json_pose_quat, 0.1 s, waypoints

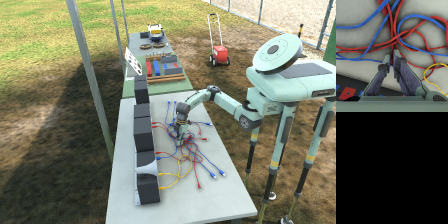R 675 -56 848, 16 9 -98, -49 87 0, 6. Base. Camera 820 1087 1808, -7 -85 -53, -99 12 -7
{"arm": {"position": [0.675, -0.056, 0.848], "rotation": [0.092, -0.253, 0.963, 0.023], "gripper": 0.006}, "base": [0.000, 0.000, 0.000]}

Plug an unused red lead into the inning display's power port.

{"arm": {"position": [0.675, -0.056, 0.847], "rotation": [0.085, -0.253, 0.963, 0.022], "gripper": 0.022}}
